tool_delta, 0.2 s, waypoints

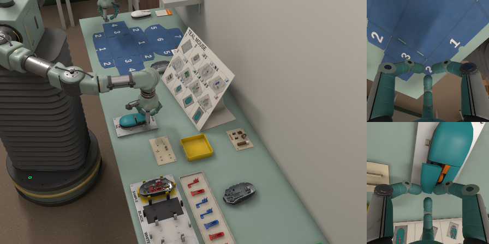R -138 1121 1177, -5 99 13, -3 -13 99, 22, tips 0 -21 132, 17 10 133, -15 8 131. L -402 1041 1873, 0 100 0, -7 0 -100, 18, tips 0 17 133, 15 -8 132, -15 -8 133. Base. Camera 1175, 1 70 72, 100 -1 0

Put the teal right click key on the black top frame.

R502503503499500500496t500502499i498497499m500500500 L500500500500500500501i500500500m500500500 B500500500
